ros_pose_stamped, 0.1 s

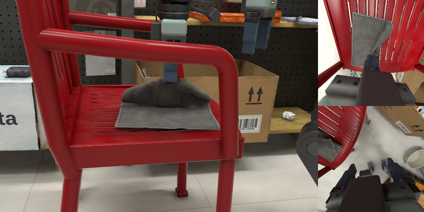R 362 32 542, 0 0 -100, 0 -100 0, 94. L 470 263 489, 0 0 -100, 59 -81 0, 2. Camera 123 821 660, 52 -78 -35, -82 -57 4
right_pose: {position: {x: 0.3620, y: 0.0322, z: 0.5421}, orientation: {x: -1.000, y: 0.000, z: 0.000, w: 0.000}}
right_gripper: {position: 0.0940}
left_pose: {position: {x: 0.4697, y: 0.2630, z: 0.4893}, orientation: {x: 0.951, y: 0.308, z: 0.000, w: 0.002}}
left_gripper: {position: 0.0023}

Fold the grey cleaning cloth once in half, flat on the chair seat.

right_pose: {position: {x: 0.3620, y: 0.0323, z: 0.5421}, orientation: {x: -1.000, y: 0.000, z: 0.000, w: 0.000}}
left_pose: {position: {x: 0.4432, y: 0.2990, z: 0.4545}, orientation: {x: 0.951, y: 0.308, z: 0.000, w: 0.001}}
left_gripper: {position: 0.0035}
